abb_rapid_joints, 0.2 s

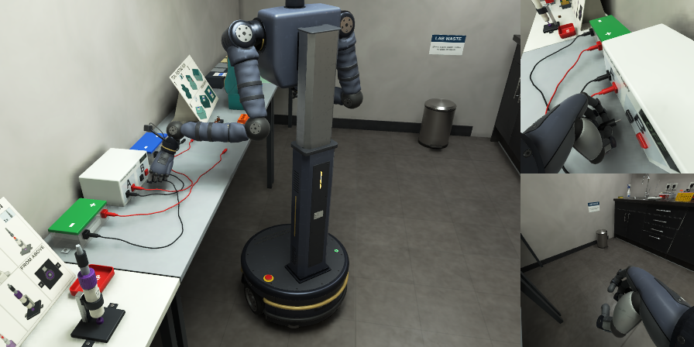R joints -8 16 -23 113 -40 -92 132, 437 -292 104, 61 -8 -79, -12 -99 1, 13, tips 17 27 106, 17 67 107, 6 43 74, -10 40 66, -22 39 59. L joints -29 -1 56 107 -2 -69 102, 117 600 31, 44 18 -88, 74 -63 24, 1, tips 18 -35 106, 20 -56 108, 7 -46 62, -10 -43 56, -22 -42 51. Torso joints 817. Base. Camera -1361 915 885, 76 -41 -50, -48 -88 -2
T_ROB_R: MoveAbsJ [-8.3,16.3,-22.9,113.3,-39.6,-92.1,131.7], vmax, fine, tool0;
T_ROB_R: g_MoveTo 12.9;
T_ROB_R: Set_thumb [17.1,27.3,105.8];
T_ROB_R: Set_index [17.4,66.9,107.4];
T_ROB_R: Set_middle [6.4,43.4,74.3];
T_ROB_R: Set_ring [-9.9,40.5,65.9];
T_ROB_R: Set_little [-21.7,39.4,59.2];
T_ROB_L: MoveAbsJ [-28.7,-1.0,56.3,107.2,-1.5,-68.6,102.4], vmax, fine, tool0;
T_ROB_L: g_MoveTo 1.2;
T_ROB_L: Set_thumb [18.4,-34.7,105.8];
T_ROB_L: Set_index [19.6,-56.2,107.6];
T_ROB_L: Set_middle [6.6,-45.5,62.1];
T_ROB_L: Set_ring [-10.4,-42.9,55.9];
T_ROB_L: Set_little [-21.9,-42.0,50.6];
Set_torso [817.1];
Set_base [0.0,0.0,0.0];

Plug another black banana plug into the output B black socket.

T_ROB_R: MoveAbsJ [-8.2,16.3,-22.9,113.3,-39.5,-92.0,131.7], vmax, fine, tool0;
T_ROB_R: g_MoveTo 12.8;
T_ROB_R: Set_thumb [17.6,26.7,105.9];
T_ROB_R: Set_index [17.2,67.3,107.3];
T_ROB_R: Set_middle [6.4,43.5,74.5];
T_ROB_R: Set_ring [-9.9,40.6,65.7];
T_ROB_R: Set_little [-21.5,39.4,59.3];
T_ROB_L: MoveAbsJ [-29.0,-0.2,55.0,106.1,-1.8,-67.9,103.9], vmax, fine, tool0;
T_ROB_L: g_MoveTo 0.4;
T_ROB_L: Set_thumb [20.5,-46.8,99.8];
T_ROB_L: Set_index [21.0,-45.1,100.6];
T_ROB_L: Set_middle [6.7,-45.6,62.2];
T_ROB_L: Set_ring [-10.2,-42.8,55.7];
T_ROB_L: Set_little [-21.4,-42.0,50.5];
